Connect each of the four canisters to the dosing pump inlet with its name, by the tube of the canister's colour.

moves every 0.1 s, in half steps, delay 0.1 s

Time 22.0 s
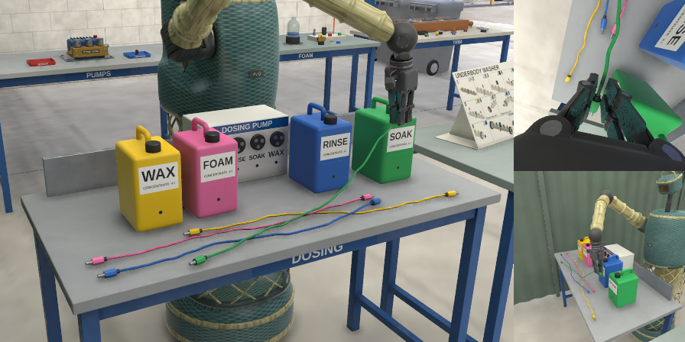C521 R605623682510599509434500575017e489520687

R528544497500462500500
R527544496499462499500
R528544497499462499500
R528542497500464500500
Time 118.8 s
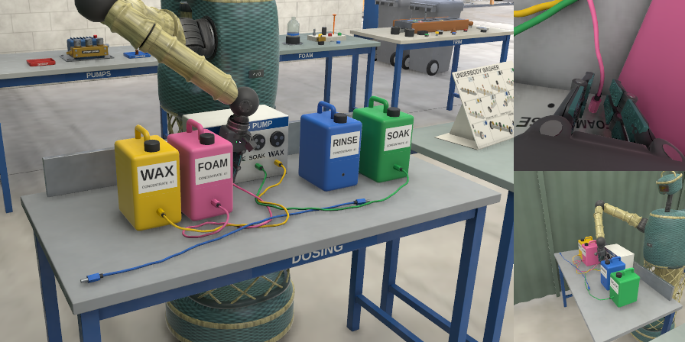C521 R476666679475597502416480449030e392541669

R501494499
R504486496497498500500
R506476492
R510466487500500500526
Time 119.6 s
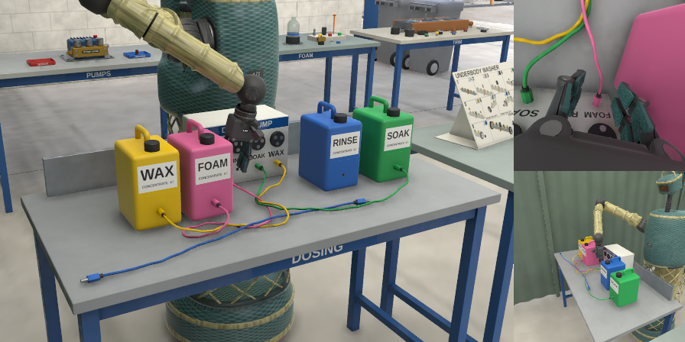C521 R486654675477597505410481461056e397535670

R579470486501538496500
R576470486501540496500
R578470484500538494500
R579470483500538494500
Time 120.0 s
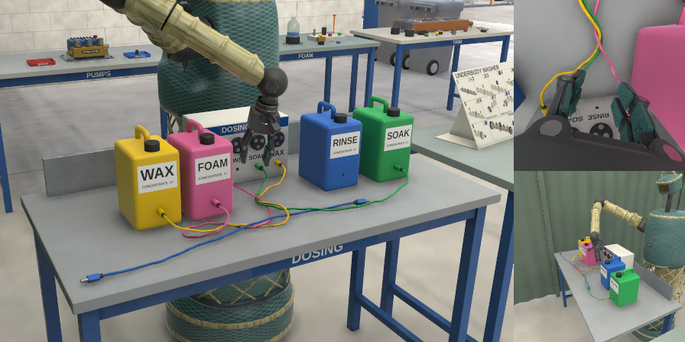C521 R503647671482598512402484488056e409531669

R581470484500538494500e545494494
R579470486500538494500e545496494
R578470484499538496500
R578470484499538496500
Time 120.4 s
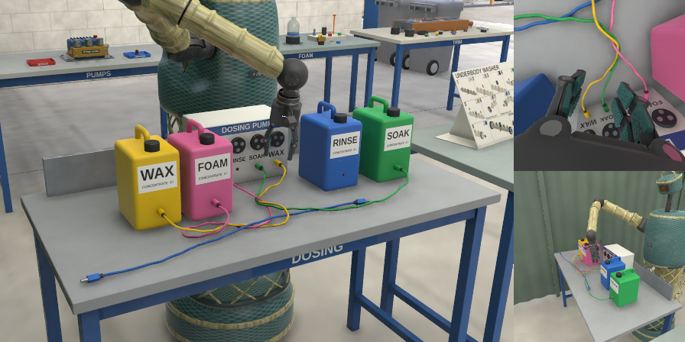C521 R518642668489598516402487514056e417530668

R579474486497536494500
R581478484497538494500
R578488484497538494500
R574498486497538494500
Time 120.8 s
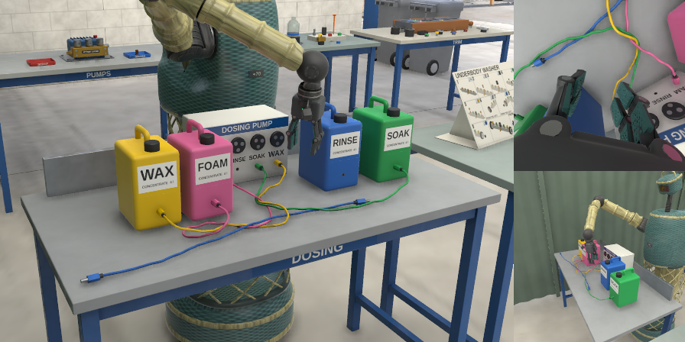C521 R536636665497599517409490541056e429527668

R569508487499538496500
R564518487497538494500
R559532489496538496500
R555540490496538496500
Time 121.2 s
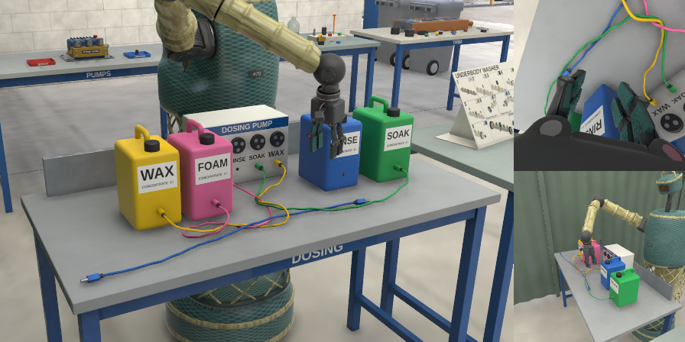C521 R552640662505599515427493568056e444527668

R554550489496538496500
R551560489496538496500
R549568490494536497500
R545572491494536497500
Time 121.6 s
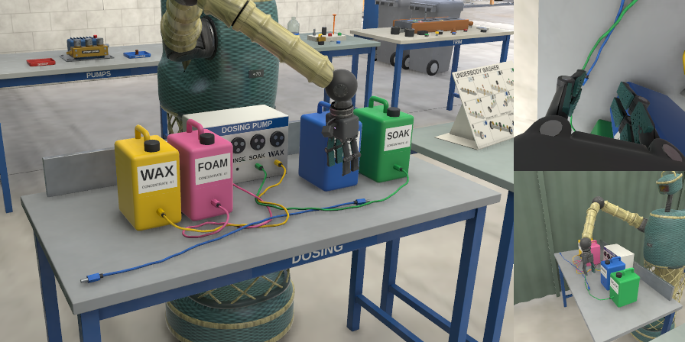C521 R564652660510599510449497586056e458530669

R534568494494534497500
R518558496496530499500
R506536497496520499500
R500516500499508499500
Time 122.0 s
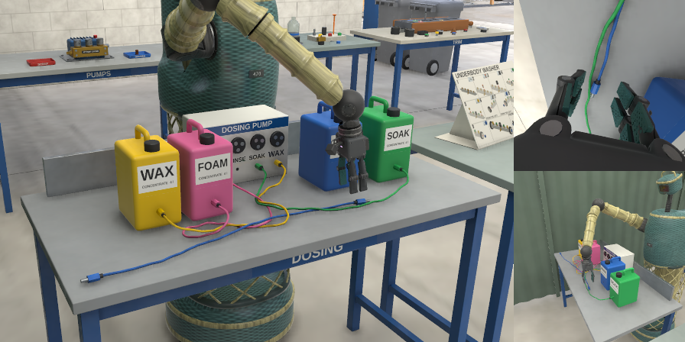C521 R569664658513599505468499595056e467533670

hold
hold
hold
hold
R499514501497500506470
